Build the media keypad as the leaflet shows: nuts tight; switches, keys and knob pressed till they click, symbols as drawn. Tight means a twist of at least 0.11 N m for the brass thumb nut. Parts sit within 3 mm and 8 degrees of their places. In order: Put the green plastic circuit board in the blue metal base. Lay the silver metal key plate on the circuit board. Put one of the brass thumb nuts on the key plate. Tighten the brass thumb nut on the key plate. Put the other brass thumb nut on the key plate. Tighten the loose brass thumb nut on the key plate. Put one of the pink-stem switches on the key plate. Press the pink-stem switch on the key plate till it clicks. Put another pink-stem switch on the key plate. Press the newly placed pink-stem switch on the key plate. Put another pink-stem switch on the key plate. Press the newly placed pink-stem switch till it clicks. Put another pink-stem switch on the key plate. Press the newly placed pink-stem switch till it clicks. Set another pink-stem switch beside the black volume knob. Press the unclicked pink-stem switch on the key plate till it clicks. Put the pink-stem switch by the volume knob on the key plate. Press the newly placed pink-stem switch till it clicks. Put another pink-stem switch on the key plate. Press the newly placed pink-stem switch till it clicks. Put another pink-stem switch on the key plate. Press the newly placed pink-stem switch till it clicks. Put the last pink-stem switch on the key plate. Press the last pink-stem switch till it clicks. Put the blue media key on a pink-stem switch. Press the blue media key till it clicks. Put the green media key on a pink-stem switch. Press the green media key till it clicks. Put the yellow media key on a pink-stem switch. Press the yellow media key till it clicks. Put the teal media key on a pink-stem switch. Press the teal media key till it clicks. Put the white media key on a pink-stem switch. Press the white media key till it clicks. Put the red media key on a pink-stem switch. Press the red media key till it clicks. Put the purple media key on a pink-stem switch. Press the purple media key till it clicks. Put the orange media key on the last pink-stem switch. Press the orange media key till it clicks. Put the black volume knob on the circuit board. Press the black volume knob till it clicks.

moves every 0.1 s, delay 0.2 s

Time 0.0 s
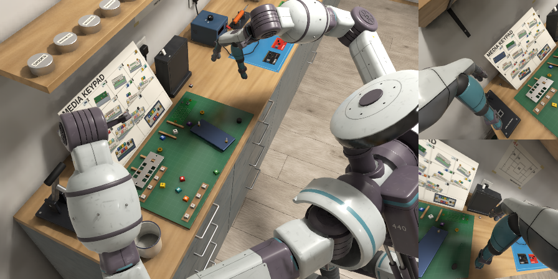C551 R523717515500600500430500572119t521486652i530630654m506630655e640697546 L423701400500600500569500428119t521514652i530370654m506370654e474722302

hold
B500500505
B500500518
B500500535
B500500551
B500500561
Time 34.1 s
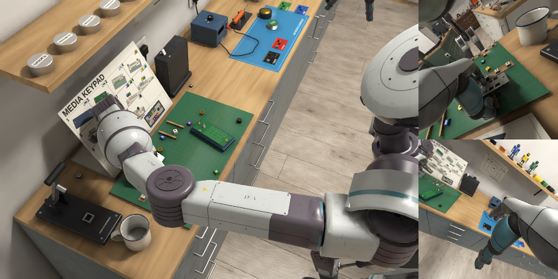C551 R625674537500600500414500552119t521486652i530630654m506630655e748655483 L448770439500600499410500544020t524470633i525413635m509446593e482694364

Lt500499500
Lt500498500i500499501
L500501500
Lt500498500
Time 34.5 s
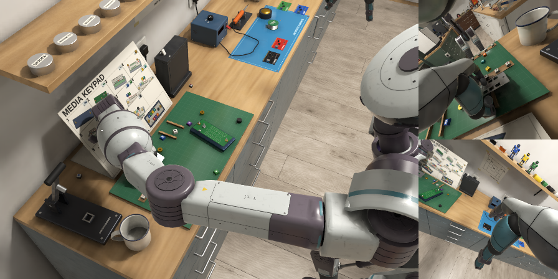C551 R625674537500600500414500552119t521486652i530630654m506630655e748655483 L448770439500600499410500544018t524467633i525412634m509446593e482694364

Lt500498500
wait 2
Lt500499500
hold
Lt500503500
Lt500502499i500503500m500500499
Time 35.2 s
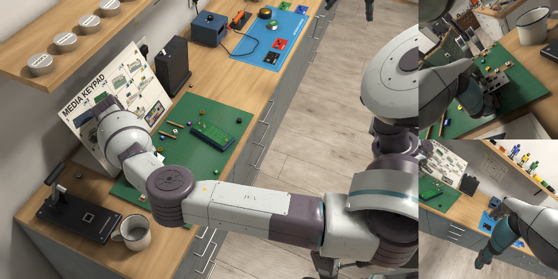C551 R625674537500600500414500552119t521486652i530630654m506630655e748655483 L448770439500600500410500544015t524464633i525411635m509446593e482694364

Lt500500499i500503499m500500497
Li500503499m500500496
Lt500498499i500503499m500500496
Lt500498499i500503500m500500496
Li500504500m500500497
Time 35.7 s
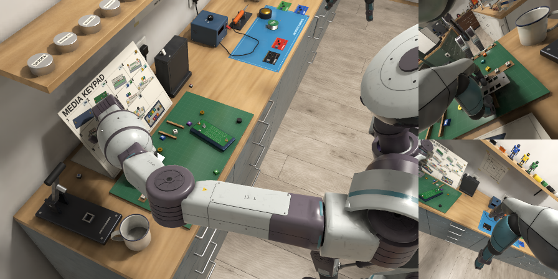C551 R625674537500600500414500552119t521486652i530630654m506630655e748655483 L448770439500600500410500544016t524466633i525413634m509446590e482694364

Lt500497500m500500497
Lt501497499i501504499
Lt501496499i501505499m500500497
Lt501496499i501505499
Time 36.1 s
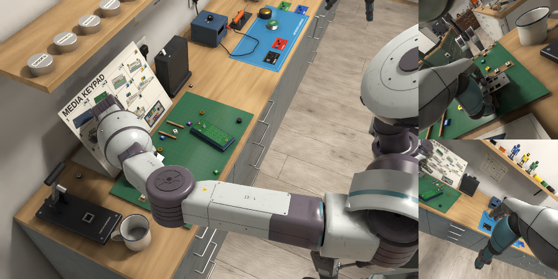C551 R625674537500600500414500552119t521486652i530630654m506630655e748655483 L448770439500600500410500544014t524464632i525415634m509446586e482694364

Lt500496499i500505499m500499498
Lt500496499i500505499m500499498
Lt500496499i501506499
L499500500m500500498
